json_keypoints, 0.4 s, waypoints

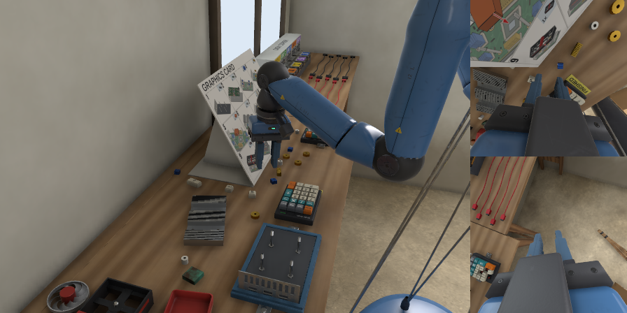R 411 -398 191, 50 -27 -82, -48 -88 0, 28. L 409 271 76, 5 0 -100, -49 -87 -2, 28. Base. Camera -238 895 564, 69 -56 -47, -63 -78 0
{"right": {"points": [351.6, -365.7, 290.4, 422.6, -377.2, 191.5, 399.9, -419.0, 191.5]}, "left": {"points": [403.0, 270.9, 195.9, 396.7, 249.6, 75.5, 420.3, 291.8, 76.6]}, "base": [0.0, 0.0, 0.000]}

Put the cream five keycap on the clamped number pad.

{"right": {"points": [351.6, -365.5, 290.3, 422.6, -377.1, 191.4, 399.9, -418.8, 191.4]}, "left": {"points": [397.7, 326.0, 163.7, 380.7, 309.4, 43.7, 414.6, 344.0, 43.8]}}
